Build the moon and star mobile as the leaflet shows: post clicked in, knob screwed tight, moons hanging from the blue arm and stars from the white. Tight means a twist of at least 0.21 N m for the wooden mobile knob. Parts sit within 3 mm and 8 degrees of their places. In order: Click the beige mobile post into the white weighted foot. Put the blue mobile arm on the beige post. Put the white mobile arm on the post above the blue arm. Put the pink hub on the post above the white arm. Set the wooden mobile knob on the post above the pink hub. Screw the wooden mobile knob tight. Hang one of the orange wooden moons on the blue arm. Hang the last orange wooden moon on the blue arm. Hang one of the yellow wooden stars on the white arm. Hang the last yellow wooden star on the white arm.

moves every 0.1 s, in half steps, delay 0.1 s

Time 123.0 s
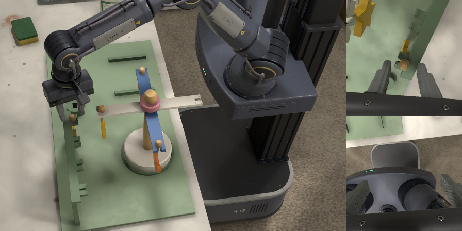C551 R520723570500600500483500599110e564668635 L455767460500600500410500455039e522689497

hold
hold
hold
L503498499500500500461
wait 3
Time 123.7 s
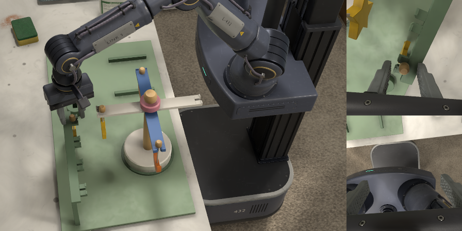C551 R520723570500600500483500599110e564668635 L456769460500600500410500456039e521689497

hold
hold
hold
hold
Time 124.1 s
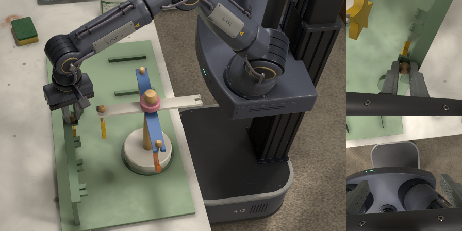C551 R520723570500600500483500599110e564668635 L456769460500600500410500456014e521689497

hold
hold
L500492500
L503488502
L519488504
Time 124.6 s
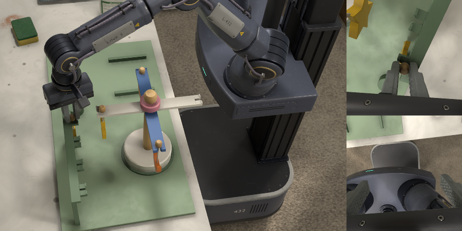C551 R520723570500600500483500599110e564668635 L455768460500600500410500456014e522689497

L533490508
L535484512
L533472522
L532446536
